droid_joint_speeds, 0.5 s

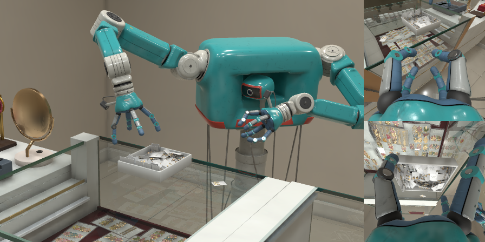R joints 16 119 -27 104 -50 61 85, 374 -518 1043, 22 23 -95, -8 97 22, 122, tips 0 -68 124, 96 0 108, 0 68 124, -96 0 108. L joints 61 22 -63 114 -136 38 -22, 351 -159 1025, 15 -93 -35, -67 -35 66, 44, tips 0 29 123, 29 0 124, 0 -29 123, -28 0 123. Torso joints 451. Camera 2089 -806 1640, -92 23 -30, 24 97 3

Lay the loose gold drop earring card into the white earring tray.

[0.62, -0.89, 0.22, -0.12, -0.83, 0.92, 0.03, 0.30, 0.000, 0.018, -0.001, 0.000, 0.000, 0.000, 0.000, -0.031, -0.001, 0.000, 0.000, 0.000, 0.00, 0.00, 0.00, 0.00, 0.00, 0.00, 0.00, 0.65, 0.000, 0.000, 0.000, 0.000, 0.000, 0.000, 0.000, 0.000, 0.000, 0.000, 0.000, 0.000, 0.000]
